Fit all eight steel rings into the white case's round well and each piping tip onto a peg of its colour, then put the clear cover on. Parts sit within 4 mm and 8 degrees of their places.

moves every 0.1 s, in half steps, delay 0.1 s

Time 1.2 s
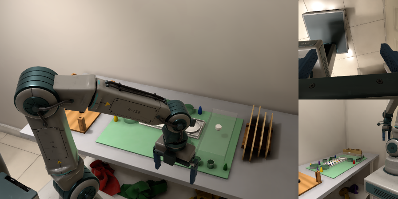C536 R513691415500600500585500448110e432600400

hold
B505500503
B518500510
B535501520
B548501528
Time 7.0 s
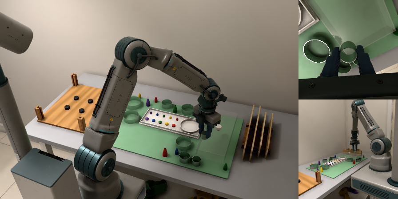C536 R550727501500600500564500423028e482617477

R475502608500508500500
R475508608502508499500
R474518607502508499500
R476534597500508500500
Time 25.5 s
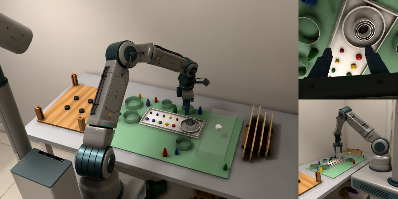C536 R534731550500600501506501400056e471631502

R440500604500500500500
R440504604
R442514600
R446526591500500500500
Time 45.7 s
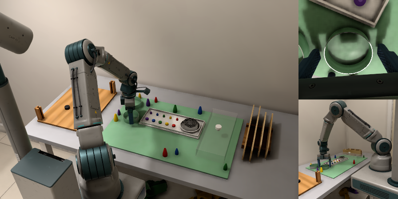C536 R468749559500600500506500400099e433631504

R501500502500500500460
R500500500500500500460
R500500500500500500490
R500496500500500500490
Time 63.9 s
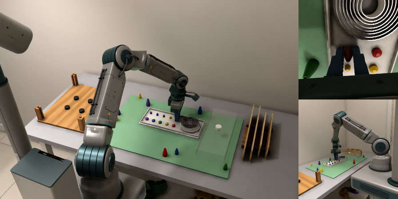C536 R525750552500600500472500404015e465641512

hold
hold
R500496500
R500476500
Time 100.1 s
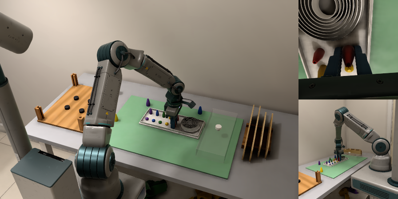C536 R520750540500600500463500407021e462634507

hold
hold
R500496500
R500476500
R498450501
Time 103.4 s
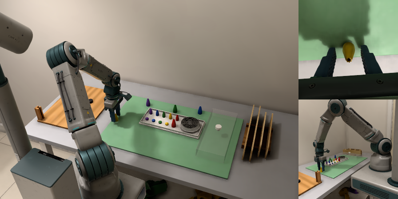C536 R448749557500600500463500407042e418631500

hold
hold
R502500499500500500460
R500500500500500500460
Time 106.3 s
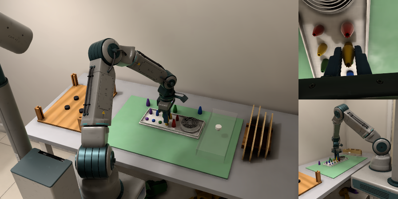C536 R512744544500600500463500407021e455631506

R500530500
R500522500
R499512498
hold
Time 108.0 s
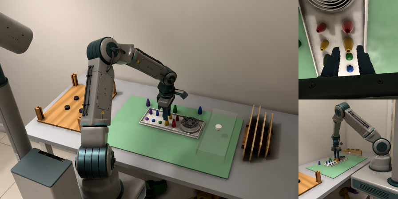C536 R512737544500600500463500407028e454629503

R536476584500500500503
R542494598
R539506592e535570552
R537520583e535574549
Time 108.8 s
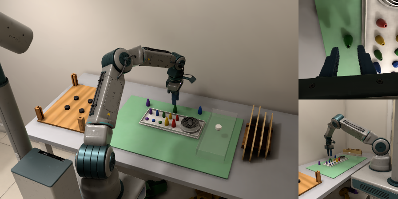C536 R524738571500600500463500407031e463646516

hold
R500500500
hold
R500502500
R500516500
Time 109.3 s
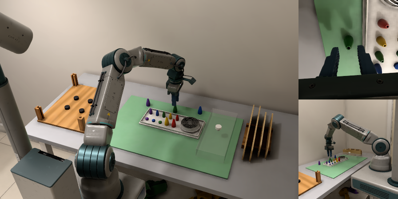C536 R524739571500600500463500407031e464647516

R499534498
R499550498
R500556500
R500546500
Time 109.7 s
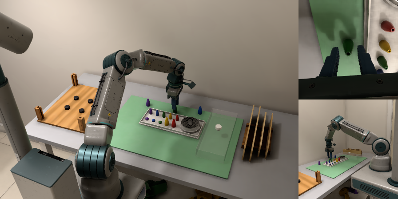C536 R524746571500600500463500407031e464650517

R500530500
R500514500
hold
hold
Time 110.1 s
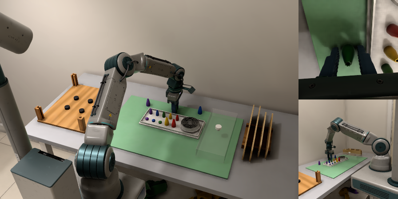C536 R524752571500600500463500407031e465653519

R502498499500500500469
hold
R500500500
hold
R500498500
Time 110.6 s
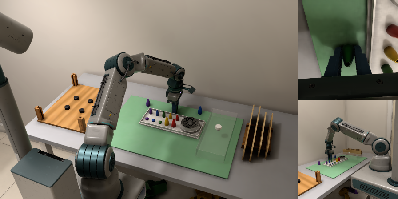C536 R524752571500600500463500407021e465653519

R500484500
R497464497
R490440488
R478426474
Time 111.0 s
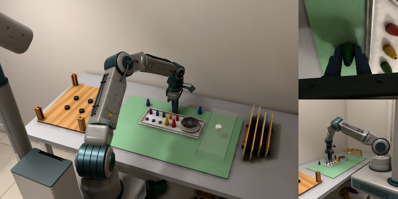C536 R524749571500600500463500407021e465651518

R463432455
R449452438
R439480426e446436459
R438500424
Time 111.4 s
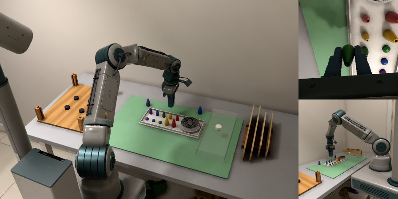C536 R517736563500600501463501407021e458638511

R443524433
R454540444
R471544464
R487536485
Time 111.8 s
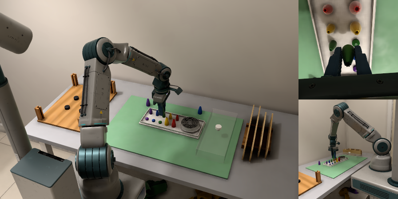C536 R506739550501600500463500407021e450629505

R497522497
hold
hold
hold
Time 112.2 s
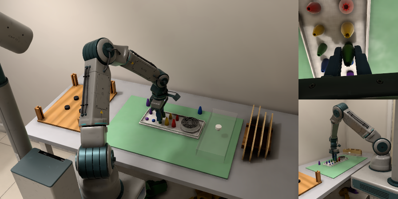C536 R504745548500600500463500407021e450630506

hold
R500512500
R500524500
R500530500
R500524500
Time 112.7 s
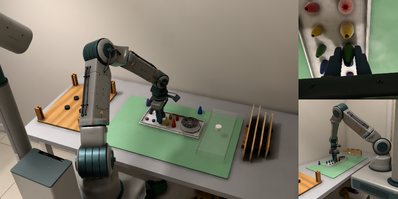C536 R504747548500600500463500407021e450631506

R499514498
hold
hold
R500500500500500500510
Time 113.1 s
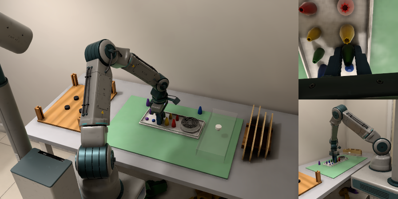C536 R504750548501600500463500407021e451633508

R500500500500500500507
hold
hold
R500488500
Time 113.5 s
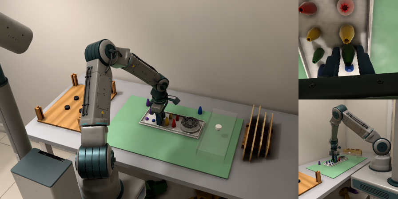C536 R504750548500600500463500407028e451633508

R500468500
R501440502
R504416502
R529420510
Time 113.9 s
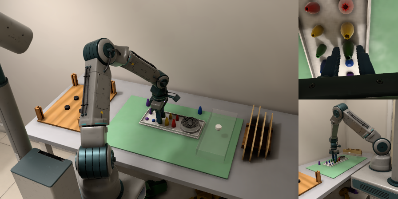C536 R504744548500600500463500407028e450630505

R563448523
R593478535
R604494539e563552539
R604496539500500500514
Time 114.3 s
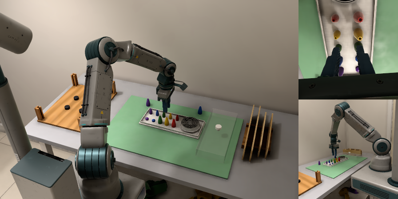C536 R515732552500600500463500407028e454629504

R604498538
R603502540
R604506538
R600512537
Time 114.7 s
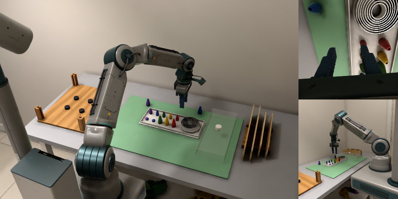C536 R533732558500600500463500407042e469642511

R593520535
R571528527
R540532517
R514526507
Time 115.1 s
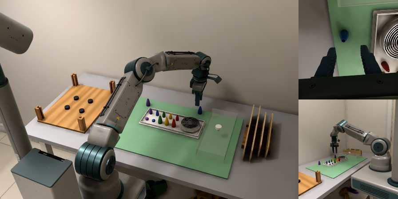C536 R554736566500600499463499407042e486657513

hold
hold
hold
R497516500
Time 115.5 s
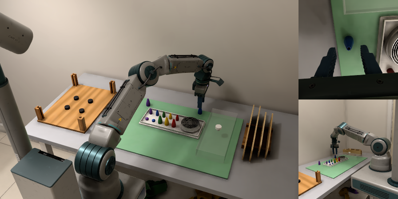C536 R556739567500600500463500407042e488660514

R497536500
R497552500
R500554500
R500546497
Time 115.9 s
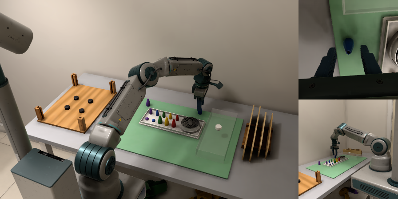C536 R555745567500600500463500407042e488662514

R502532499
R500514500
hold
hold
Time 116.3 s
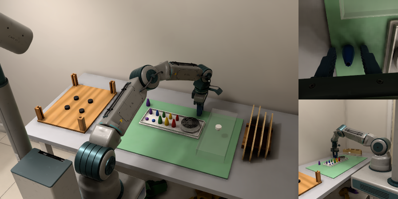C536 R555752566500600500463500407042e489666515

R500500500500498500460
R500500500500498500460
R500500500500500500475
hold
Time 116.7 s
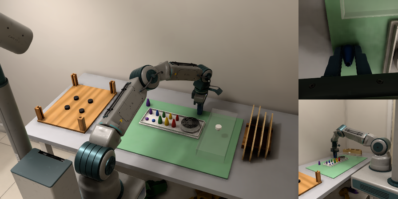C536 R555752567500600500464500407021e489666515

R500496500
R500480500
R499456498
R486428496
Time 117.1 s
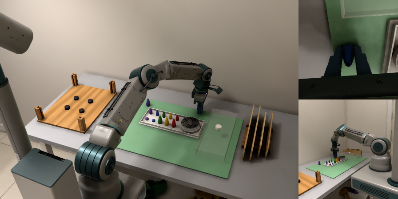C536 R555749567500600500463500407021e489665515

R470412491e462438492
R443418485e438424491
R420436478e423418488
R403460474e415420485
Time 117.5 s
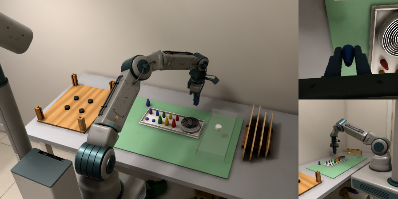C536 R548734564501600501463501407021e482653513

R396476472e414428480
R393490471e417436478
R392496470e420444475
R392500470
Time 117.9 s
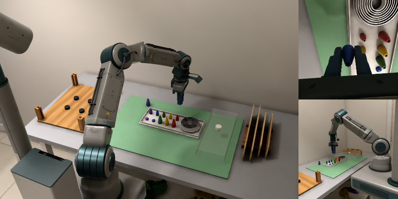C536 R527729559501600501463501407021e464638510

R392504470
R393510471
R397522473
R421546480
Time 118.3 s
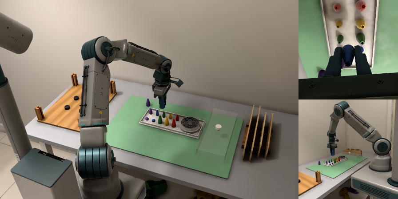C536 R505731553501600500463501407021e449628503

R450566487
R479566494
R493548498
R500524500
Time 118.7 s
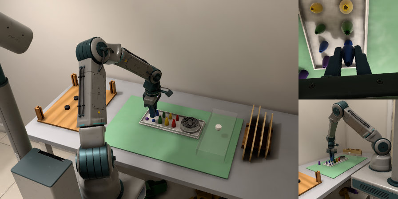C536 R496742551501600500463500407021e444629504

hold
hold
hold
R500512500
R500524500
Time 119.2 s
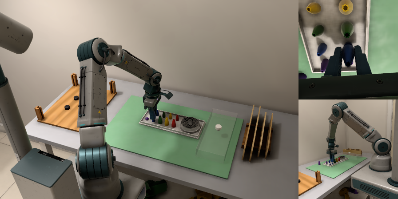C536 R496744551500600500463500407021e445630505

R500528500
R500522500
R499512498
R500504500
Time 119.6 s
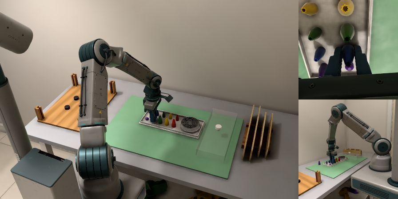C536 R496749551500600500463500407021e446632507

hold
hold
R500500500500500500510
R500500500500500500508
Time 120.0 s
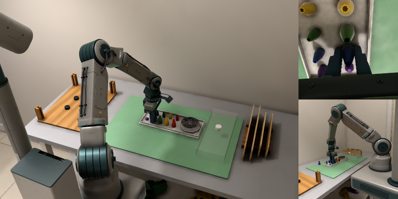C536 R496750551500600500463500407021e446633507

hold
hold
R500486500
R500462500
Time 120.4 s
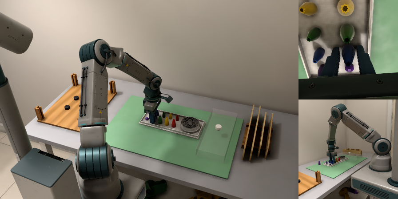C536 R496750551500600500463500407029e446633508

R500432503
R498408507e480466467
R492412535500502500500
R484444575500506500500
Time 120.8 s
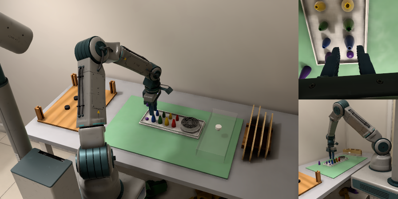C536 R496735552500600500463501407029e443627503

R480480607498508501514
R477498620498508501500
R478510614500508500500
R478524606502508499500
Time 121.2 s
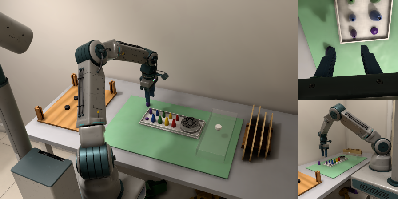C536 R492730570500600500459500409043e442634508

R484538581
R492544543
R497534513501502502500
hold
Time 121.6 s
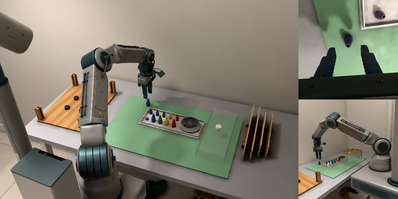C536 R489738587500600500456500410043e443647517

hold
R502502499
hold
hold
hold
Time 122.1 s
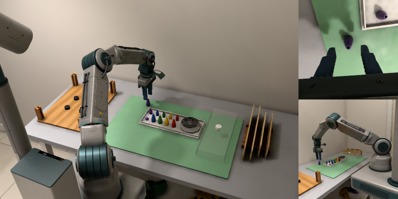C536 R489739587500600500455500411043e444648518

R500516500
R500534500
R500552500
R502554499
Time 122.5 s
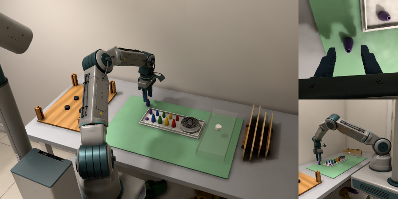C536 R489743587500600500455500411043e444649519

R502544499
R500530500
R498514501
R500506500
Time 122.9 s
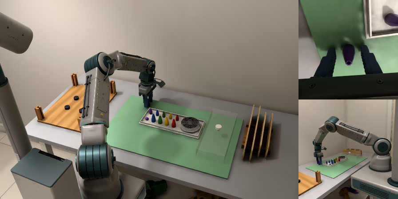C536 R489751587500600500455500411043e445654521

hold
R500500500500500500460
R500500500500500500460
R500500500500500500460
